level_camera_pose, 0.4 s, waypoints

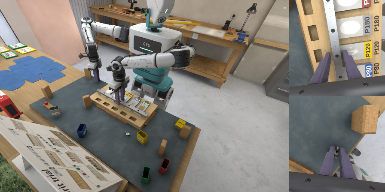R -314 636 889, 0 100 0, 11 0 99, 14. L -103 601 634, 0 100 0, 52 0 85, 34. Base. Camera 1512, 5 65 76, 100 -8 0
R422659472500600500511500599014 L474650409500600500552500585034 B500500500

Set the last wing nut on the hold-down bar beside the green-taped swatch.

R426647458500600500511500599000 L478639396500600500521500598058
